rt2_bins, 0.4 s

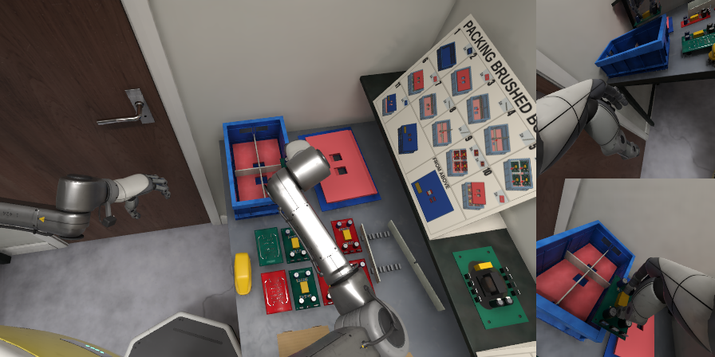R 663 -257 960, 7 -10 -99, 91 41 2, 13, tips 15 31 134, 17 72 135, 7 49 68, -11 46 60. L 478 122 900, -3 -5 -100, -88 47 0, 81, tips 11 -3 134, 25 -99 135, 7 -100 135, -12 -100 131. Base. Camera 187 -297 1766, 47 12 -88, 25 -97 0

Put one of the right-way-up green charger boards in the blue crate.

0 181 177 128 128 128 128 255 129 130 127 129 126 127 128 128 128 128 128 128 128 128 128 128 128 128 56 128 128 128 128 128 128 128 128 128 128 128 128 128 128 128
